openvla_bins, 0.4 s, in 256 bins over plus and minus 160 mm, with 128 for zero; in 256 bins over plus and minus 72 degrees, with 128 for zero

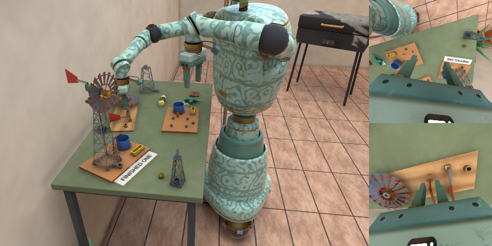R -295 -87 1434, 2 86 51, 6 50 -86, 24. L 32 -158 1092, 0 86 51, -57 42 -71, 67. Base. Camera 729, 0 -86 -51

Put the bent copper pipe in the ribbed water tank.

129 128 128 128 128 129 10 128 128 128 128 128 128 156 128 128 128
